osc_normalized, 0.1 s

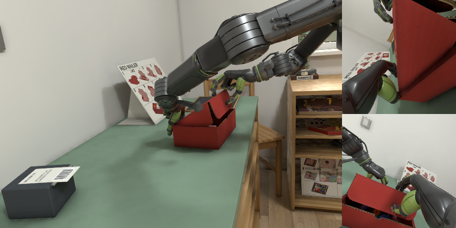R 463 -33 919, 56 19 -81, 83 -14 54, 42, tips 15 18 125, 24 74 125, 6 76 125, -10 41 63, -21 39 57. L 622 51 831, 35 -23 -91, 6 97 -23, 47, tips 15 -16 124, 24 -78 126, 6 -77 125, -10 -40 66, -21 -39 60. Base. Camera 244 954 1132, 38 -89 -25, -93 -37 -10

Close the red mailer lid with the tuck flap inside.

[0.003, 0.000, -0.010, -0.007, -0.069, 0.000, 0.17, 0.000, 0.000, 0.000, 0.000, 0.000, 0.000, 0.000, 0.000, 0.000, 0.000, 0.000, 0.000, 0.000, 0.000, 0.000, 0.000, 0.000, 0.000, 0.000, 0.000, 0.000, 0.04, 0.000, 0.000, 0.000, 0.000, 0.000, 0.000, 0.000, 0.000, 0.000, 0.000, 0.000, 0.000, 0.000, 0.000, 0.000, 0.000, 0.000, 0.000]
